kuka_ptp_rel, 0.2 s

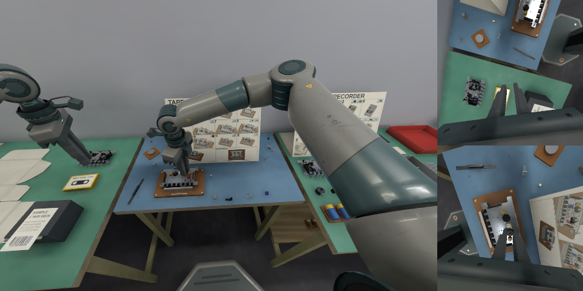R joints 100 1 -107 97 -82 73 27, 508 111 50, 0 0 -100, 92 -39 0, 15. L joints 127 69 -121 115 -78 88 -25, 497 432 171, 0 0 -100, -92 -40 0, 20. Torso joints 630. Base. Camera 137 -3 559, 71 -5 -70, -7 -100 0

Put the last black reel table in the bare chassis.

R: PTP_REL {A1 -0.03, A2 -0.05, A3 0.02, A4 -0.06, A5 0.04, A6 0.09, A7 -0.54}
R: GRIP(30.3)
